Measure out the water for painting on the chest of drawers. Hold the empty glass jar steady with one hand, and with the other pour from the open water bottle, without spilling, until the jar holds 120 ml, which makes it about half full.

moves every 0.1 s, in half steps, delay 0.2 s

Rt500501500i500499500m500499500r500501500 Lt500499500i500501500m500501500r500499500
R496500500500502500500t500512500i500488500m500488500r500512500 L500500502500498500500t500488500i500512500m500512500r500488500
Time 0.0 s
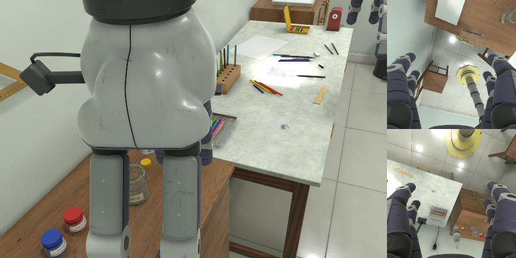C535 R609575455500600500489500401202t529383735i529616735m471616735r471384735e667509556 L488575317500600500511500599202t529617735i529383734m471383734r471617734e590483259

R488502503498506502500 L499502506502494502500i500512500m500512500r500488500
R474506505497512504500t500510500i500489500m500489500r500511500 L496506513504488503500t500489500i500511500m500511500r500489500
R461510509493518507500t500506499i500490499m500490499r500510499 L494510519509482505500t500494500i500511500m500511500r500489500
R447514511491524511500t500505500i500489500m500489500r500511500 L491516527511478505500t500495500i500511500m500511500r500489500
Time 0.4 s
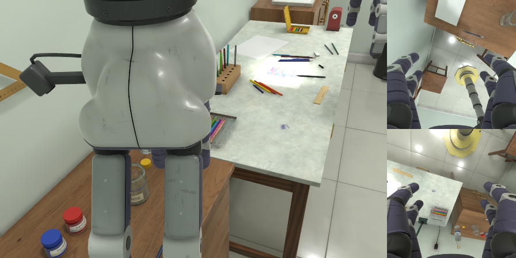C535 R608575455499600500487500401187t529393735i529606735m471606735r471394735e667509556 L488575318499600501509499600188t529607735i529393735m471393735r471607735e591483259

R437516514490530513500t500506500i500489500m500489500r500511500e508512517 L492520531513474506500t500495500i500511500m500511500r500489500
R429520515488532514500t500507500i500489500m500489500r500511500e508514517 L490522535515470506500t500493500i500511500m500511500r500489500
R425522515486532514500t500508500i500489500m500489500r500511500e506522519 L490524535515470506500t500492500i500511500m500511500r500489500
R424526517486532514500t500508500i500489500m500489500r500511500e504526520 L490526537517470506500t500492500i500511500m500511500r500489500
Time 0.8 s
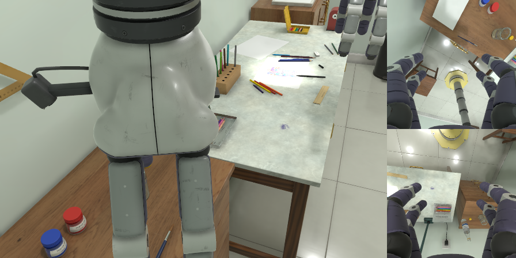C535 R595579457492599494467491406165t529402735i529593735m471593735r471407735e667511559 L485579325494600508489491599166t529598735i529407735m471407735r471593735e591483259

R424526519485530512500t500509500i500489500m500489500r500511500e504526520 L491528539517470506500t500492500i500511500m500511500r500489500
R424526517483530512500t500509500i500488500m500488500r500512500e502530520 L490528537517472504500t500492500i500511500m500511500r500490500
R422528518483532512500t500509500i500490500m500490500r500510500e500534520 L490530537519472504500t500491500i500505500m500505500r500495500
R420530518483532512500t500509500i500495500m500495500r500505500e500534518 L489534538519472504500t500491500i500504500m500504500r500496500
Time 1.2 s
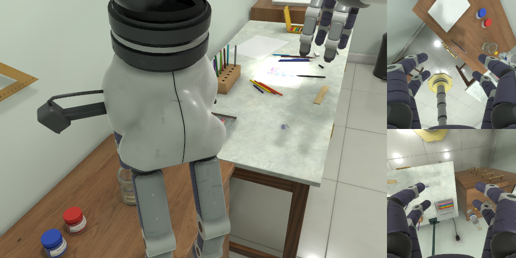C535 R578584460483598486447479418141t529413735i529579735m471579735r471421735e667516561 L483585334488598517466480592142t529588735i529420735m471420735r471580735e592483258

R422530518481530512500t500509500i500497500m500497500r500503500e500536518 L490534537519472504500t500490500
R422532520481530512500t500510500e500538518 L490534537520472502500t500499500i500507500m500507500r500493500
R420534520479530513500t500505500i500487499m500487499r500513499e498540516 L491536539520472502500t500490500i500522499m500522499r500478499
R422536518479528511500i500499500m500499500r500501500e496542515 L490538537520472502500t500499500i500504500m500504500r500496500
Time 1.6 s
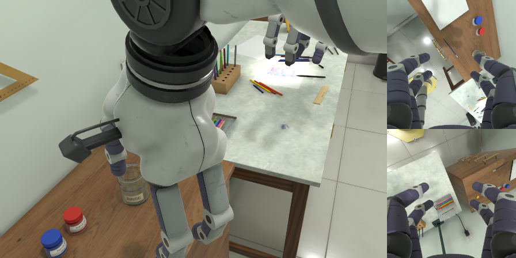C535 R560590463473594479430466437122t529424735i529572735m471572735r471428735e665523564 L480592342481595525447468579125t529576735i529426735m471426735r471575735e591483258

R420536518479530511500t500508499i500490499m500489499r500511499e493542511 L493540539522472499500t500497500i500494500m500494500r500506500
R420536518479530509500t500501500i500506500m500506500r500494500e493548511 L491538539522474499500
R424538517477528509500e493550511 L489540538522474499500
R424536517477528509500e495544509 L490540535522474497500
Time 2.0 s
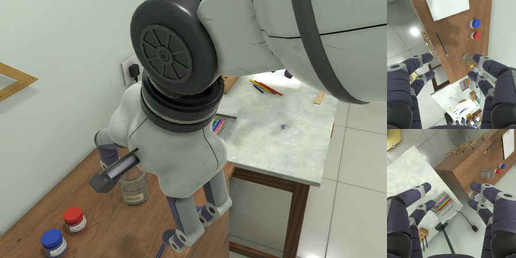C535 R542598466464589472420455460107t529432734i529564734m471564734r471436734e663532565 L478600352475591534431459560117t529574735i529431735m471431735r471570735e590484259

R426536519477528509500t500499500 L492540535522474497500
R428538517477526507500 L490540533522474497500
R426538517475526507500 L492542537524476497500
R426538517473528507500e490552501 L490542535524476495500
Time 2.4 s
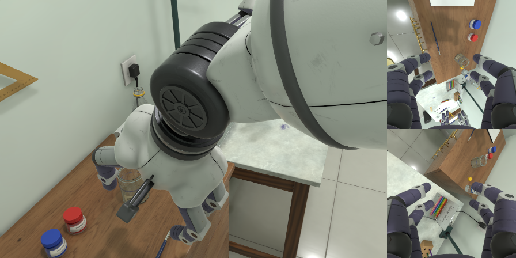C535 R527605469456583467416449482115t529429735i529570734m471570734r471430734e660542565 L475608359470586541421453540121t529574735i529427735m471427735r471574735e586486261

R431538513475526507500e494546501 L490540531524476495500
R433538512474526505500 L492540533524476495500
R435538514472526505500 L492542533523478493500
R435538514470524506500 L490540533525478493500
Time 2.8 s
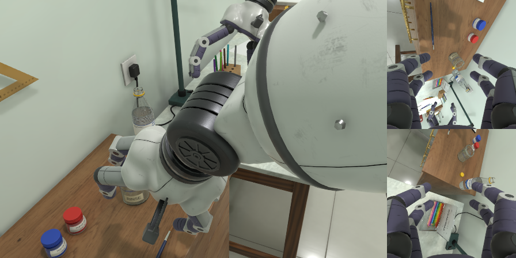C535 R509614472447575460416447512115t529430735i529570734m471570734r471430734e656553564 L472618368464579550413452513122t529574735i529426735m471426735r471574735e582489263

R441536511470522504500 L492538531525478493500
R443534509470524504500e489552489 L493538529525478493500
R445534509470524504500e491548489 L491538527527480491500
R449534508470522504500 L491536525527480491500
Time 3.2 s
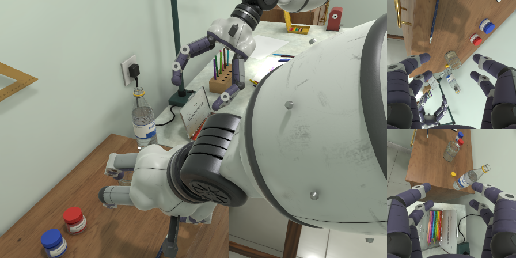C535 R495621474440566454420453537115t529430735i529570734m471570734r471430734e653567562 L470626376458572556411457489122t529574735i529426735m471426735r471574735e576496263

R450532506470520502500 L489534526527480491500
R454532506468520502500 L493534525527482491500
R458530505468520502500 L493532521529482490500
R462528503468518502500 L492530519529484488500
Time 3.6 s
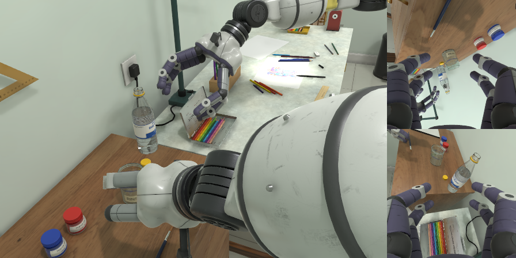C535 R484628475434556450426465558115t529430735i529570734m471570734r471430734e651578558 L467633382454564562411468467122t529574735i529426735m471426735r471574735e570507260

R468524500468518500500 L494528519529484488500
R472524499468516500500 L492524515527486491500
R478520499470514500500 L494522513527486491500
R484516498476512501500 L495516509523490491500
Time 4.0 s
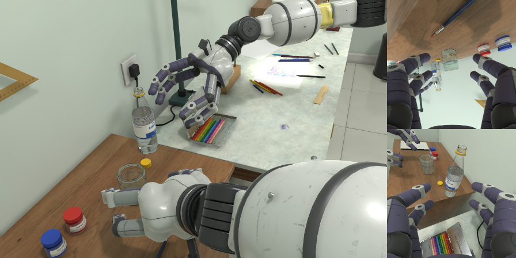C535 R476633475428545446434483573115t529430735i529570734m471570734r471430734e649591553 L465640387450555568415484450122t529574735i529426735m471426735r471574735e566524253

R489512495480510500500 L497510504519492494500
R494508497484506500500e505522493 L496506502516494496500
R496506499490504501500 L498504500510498499500
L498502500506500499500
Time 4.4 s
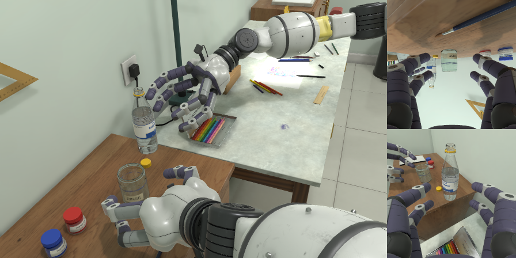C535 R472636474425536445440498580115t529429735i529570734m471570734r471430734e650601549 L464643389448547571419498442122t529574735i529426735m471426735r471574735e565540246

hold
L500498500
hold
Rt500501500i500498500m500498500r500502500 Li500501500m500501500r500499500
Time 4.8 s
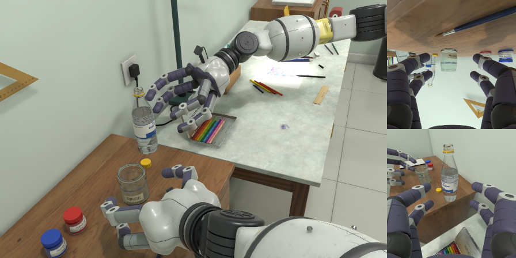C535 R472636474424534445441500581115t529430735i529570734m471570734r471430734e650603549 L464643389447545572419500441122t529574735i529426735m471426735r471574735e566546244

R498500496t500512500i500488500m500488500r500512500 L500500504t500489500i500512500m500512500r500488500
R493500493 L497500510
R484500484t500512500i500488500m500488500r500512500 L493502521t500489500i500512500m500512500r500488500
R477500477t500512500i500488500m500488500r500512500 L488504532t500488500i500512500m500512500r500488500
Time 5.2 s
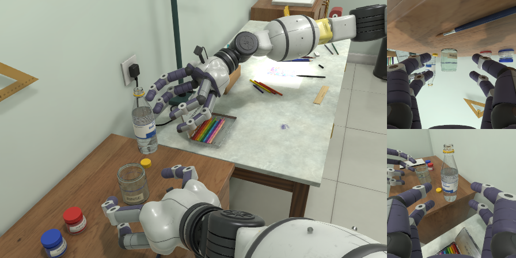C535 R471636474424534444441500581103t529436735i529565734m471565734r471435734e650603549 L464643389448545572419500441111t529568735i529432735m471432735r471569735e566547244

R472502471t500502500i500497500m500497500r500503500 L485508538t500498500i500503500m500503500r500497500
R469504474500502500500t500505499i500493499m500493499r500507499 L483510538t500495499i500507499m500507499r500493499
R469508476t500501500i500499500m500499500r500501500 L482514534i500501500m500501500r500499500
R469510476t500506500i500494500m500494500r500506500 L480514533t500494499i500506499m500506499r500494499e475496541
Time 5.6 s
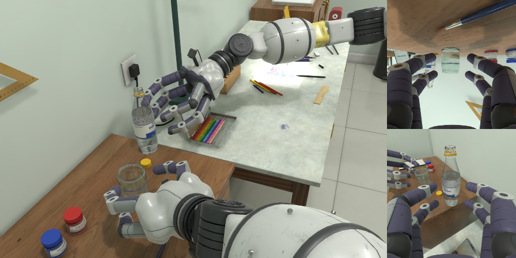C535 R466636469425534444440500580082t529446735i529554734m471554734r471446734e646603542 L461644396448545572419500441089t529558735i529443735m471443735r471558735e561547249

R469510478t500503501i500497501m500497501r500503501 L480514531t500496500i500502500m500502500r500497500e475486545
R473510481t500502500i500496500m500496500r500504500 L483514526t500498500i500504500m500504500r500496500e477484545
R480508486i500499500m500499500r500501500 L486512520i500500501m500500501r500500501e481484541
R483506490i500501500m500501500r500499500 L490510513e484482536
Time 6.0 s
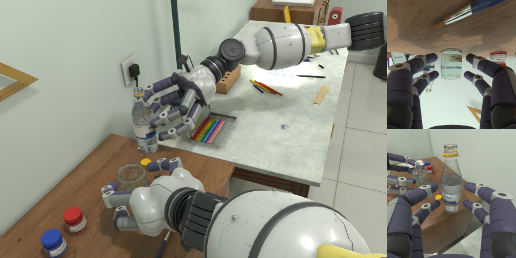C535 R460639463425534444440500580073t529451735i529549734m471549734r471451734e640604531 L456647404448545573419500442080t529553734i529447734m471447734r471553734e556547258

R487504494i500501500m500501500r500499500 L493506511e489484528
R491504495 L495504507
L497502504
hold
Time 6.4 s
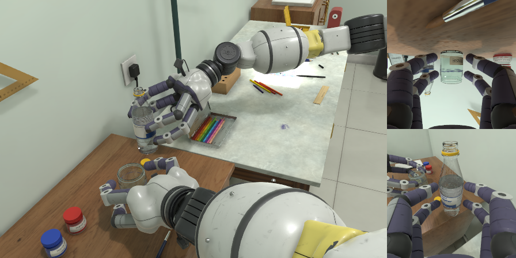C535 R457640461425534444440500580073t529451735i529549734m471549734r471451734e637604524 L454649407448545573419500441080t529553734i529447735m471447735r471553735e552544265

L500500500
Rt500501500i500499500m500499500r500501500 Li500502500m500502500r500498500
Rt500505500i500495500m500495500r500505500 Lt500489501i500511500m500511500r500488500
Lt500498500i500505499m500505499r500495499
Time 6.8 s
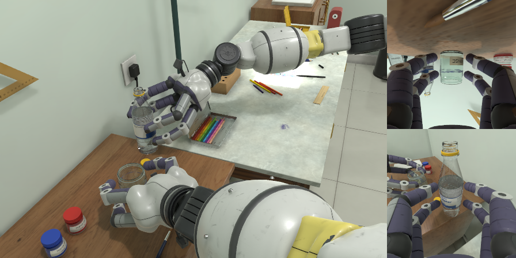C535 R456640461424534445441500581073t529451735i529549734m471549734r471451734e637604524 L454649407448545572419500441080t529553734i529447735m471447735r471553735e552544266

Rt500505500 Lt500496501i500505500m500505500r500495500
Rt500505500i500496500m500496500r500504500 Lt500499500i500502500m500502500r500498500
Rt500505500i500496500m500496500r500504500 Lt500494499i500506499m500506499r500494499
Rt500501500i500496500m500496500r500504500 Lt500492498i500510498m500510498r500490498
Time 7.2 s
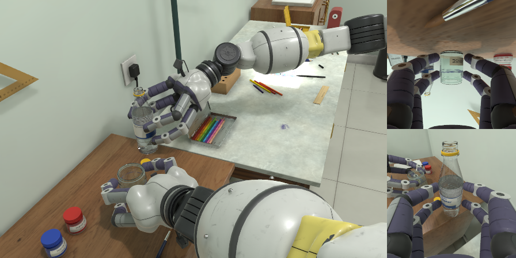C535 R456640461424534445441500581062t529456734i529545734m471545734r471456734e637604524 L454649407448545572419500441069t529548735i529454735m471453735r471547735e552544266

Rt500499500i500496500m500501500r500499500 Lt500492498i500511497m500511497r500488497
Rt500503500i500498500m500498500r500502500 Lm500510498
Rt500506499i500495499m500494499r500507499 Li500509498
Rt500509498i500490498m500489498r500512498
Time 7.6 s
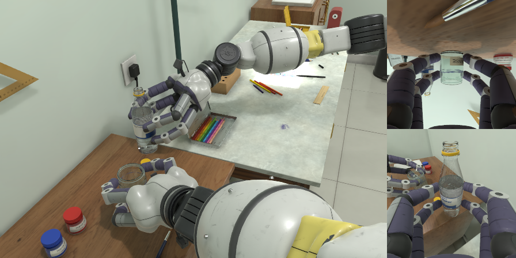C535 R456640461424534445441500581058t529458735i529541735m471543734r471457735e637604524 L454649407448545572419500441061t529544734i529457734m471456734r471545734e552544266

Ri500489497m500489497r500511497
hold
hold
R500494500r500509498 L500494500
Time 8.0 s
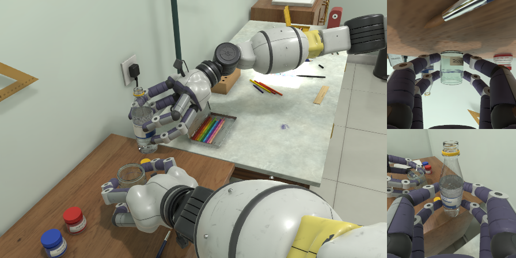C535 R456640461424534445441500581054t529460734i529540734m471541734r471459734e637604524 L454649407448545572419500441061t529544734i529457734m471456734r471545734e552544266

R500488498m500491498 L500486500
R501476496504498501500 L504474501
R503466494511498505500 L512468503
R505466489517496506500 L533474508
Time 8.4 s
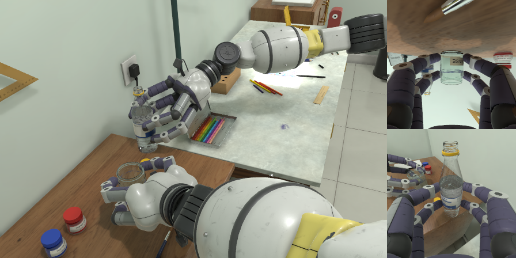C535 R456639461424534445441500581053t529461734i529539734m471540734r471460734e637603524 L454648407447545572419500441061t529544734i529457734m471456734r471545734e552543266

R504474485523494507500 L554488514
R504478483528492511500e496462513 L559504517
R506486483529492510500e496462513 L556512515
R506492483529492508500e495462509 L550516514
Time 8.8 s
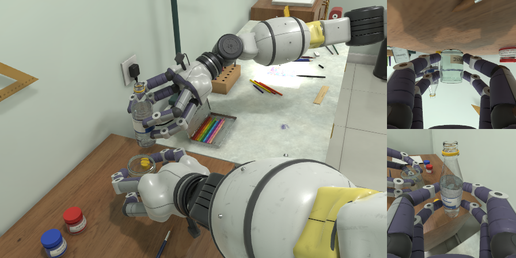C535 R457633458424538447439484577052t529461734i529539734m471540734r471460734e636598527 L462643409447545572419500441060t529543734i529458734m471457734r471544734e554535267

R508496481529492508500 L542518511
R508496481529492508500 L527514509
R507500479531492508500 L521514505
R505504479531494508500 L512512503
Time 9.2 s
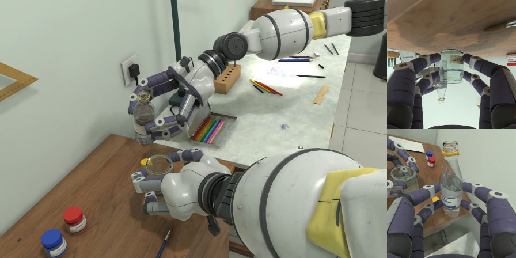C535 R458632454423543452437462568052t529461734i529539734m471540734r471460734e635590529 L472647412447545572419500441060t529543734i529458734m471457734r471544734e553530271

R505506479531494506500 L506508501
R507508479531494506500
R508510481531494506500e491450489 L502508500
R508512481531494506500
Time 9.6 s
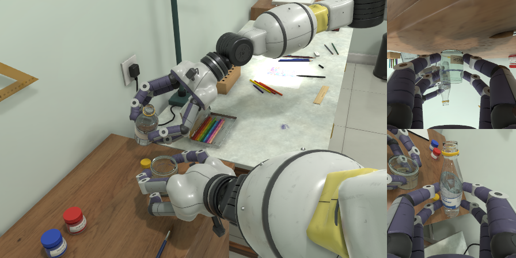C535 R459634450422548460437443553052t529461734i529539734m471539734r471460734e634581529 L474648413447545572419500441060t529543734i529458734m471457734r471544734e552531272

R506512481533494504500
R506514481531496502500
R504512487529496505500
R504512487527496505500
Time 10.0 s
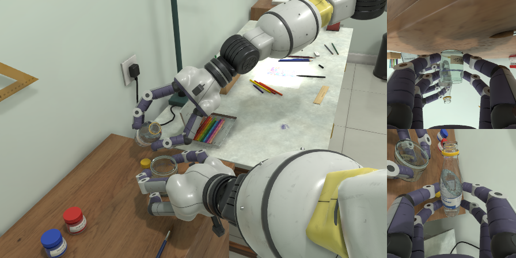C535 R461637447421552468439429535052t529461734i529539734m471539734r471460734e632572526 L474649413447545572419500441060t529543734i529458734m471457734r471544734e552531272

R503510492521498504500
R503506492516500502500e492484483
R503504496512500501500 Le499498506
R503504496508498499500
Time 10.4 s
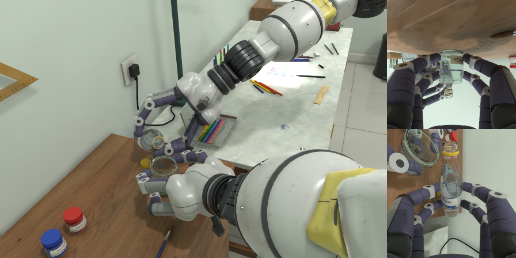C535 R461640445419554476442421521052t529461734i529539734m471539734r471460734e630569522 L474649413447545572419500441060t529543734i529458734m471457734r471544734e552531272

R500502500506500499500
R500500500502500500500t500508498i500491498m500490498r500511497
hold
R500498502500500500500
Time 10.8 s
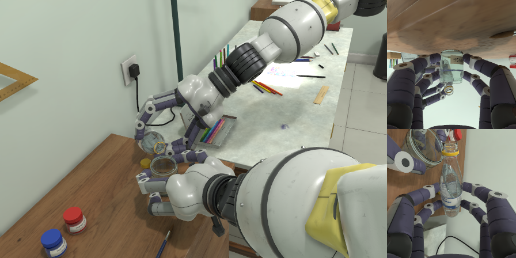C535 R462641444419555479442420515052t529461734i529539734m471539734r471460734e629567519 L474649413447545572419500441060t529543734i529458734m471457734r471544734e552530273

hold
hold
hold
hold
